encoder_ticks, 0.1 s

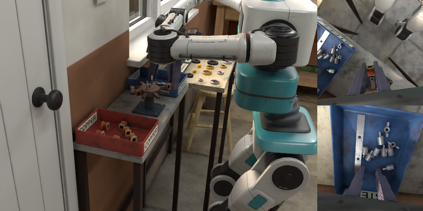R joints 103 44 -120 109 -99 64 -104, 480 -214 27, 20 -2 -98, 16 99 1, 30. L joints 85 4 -86 98 85 -94 132, 361 -59 85, 0 0 -100, -62 79 0, 21. Torso joints 326. Base. Camera 211 1196 619, 14 -88 -44, -98 -18 4
3219,2550,688,3289,918,2778,866,30,3015,2089,1067,3158,3019,976,3547,21,326,0,0,2048

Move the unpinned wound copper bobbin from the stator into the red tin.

3244,2557,699,3297,942,2800,856,30,3052,2083,1078,3158,3059,968,3554,0,323,0,0,2048
